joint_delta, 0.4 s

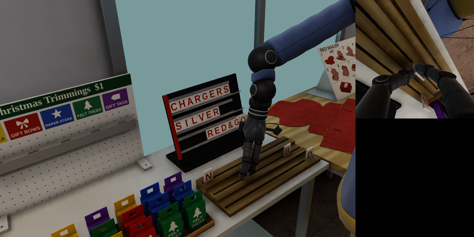R joints 72 52 -102 125 -60 -22 27, 534 -170 51, 4 24 -97, -63 76 16, 22, tips 0 -9 175, 15 9 176, -15 62 178. Torso joints 846. Camera 78 490 627, 69 -58 -43, -67 -74 -9

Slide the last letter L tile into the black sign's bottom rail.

R512503507513485508515485t500509496i500482491m500500500
